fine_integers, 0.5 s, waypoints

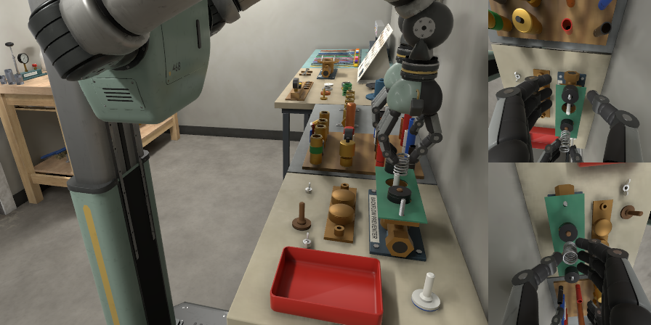R 582 -10 171, -3 1 -100, -100 0 3, 23, tips 0 -20 145, 23 18 146, 0 20 147, -23 18 146. L 581 149 170, -5 0 -100, 100 0 -5, 55, tips 0 37 145, 23 -36 146, 0 -36 147, -23 -36 146. Base. Camera 483 -725 468, -28 86 -42, 96 28 -5
58193,-983,17074,22057,-22145,-368,2277,0,-2019,14509,2303,1782,14583,0,2028,14684,-2303,1813,14571,58087,14946,17010,-21902,-22011,652,5540,0,3725,14481,2303,-3611,14630,0,-3585,14659,-2303,-3594,14633,0,0,0

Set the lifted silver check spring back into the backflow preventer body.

58354,3757,13074,22111,-22190,-332,763,0,-1798,14442,2303,1736,14585,0,1571,14541,-2303,1769,14573,57981,17417,15010,-22058,-22167,227,6009,0,4010,14478,2303,-3797,14629,0,-3765,14657,-2303,-3810,14631,28,10,-3
